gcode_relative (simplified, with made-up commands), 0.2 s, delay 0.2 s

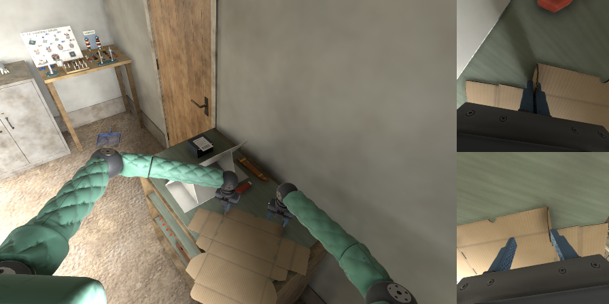R 874 -84 93, -1 5 -100, 18 -98 -5, 65. L 833 160 49, 0 0 -100, 17 -99 0, 2. Base. Camera 166 -212 1135, 64 36 -68, 53 -85 4

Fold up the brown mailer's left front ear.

T1 G91 G1 X0.0 Y0.0 Z0.0 A0.0 B0.0 C0.0 S64.5
T2 G91 G1 X0.0 Y0.0 Z0.0 A0.0 B0.0 C0.0 S0.0
